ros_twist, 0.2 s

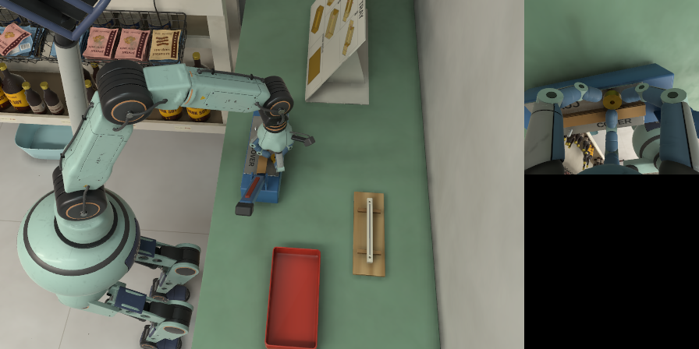R 438 168 79, 0 -1 -100, -70 -71 1, 31, tips 0 -24 133, 20 12 133, -20 11 132. Base. Camera 512 -677 1334, -7 53 -84, 100 8 -4

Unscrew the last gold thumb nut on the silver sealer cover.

twist: {linear: {x: 0.000, y: 0.000, z: 0.000}, angular: {x: 0.00, y: 0.01, z: -0.66}}
gripper: {position: 0.030}
thumb: {thumb_x: 0.000, thumb_y: 0.000, thumb_z: 0.000}
index: {index_x: 0.000, index_y: 0.000, index_z: 0.000}
middle: {middle_x: 0.000, middle_y: 0.000, middle_z: 0.000}
cmd_vel: {linear: {x: 0.000, y: 0.000}, angular: {z: 0.00}}
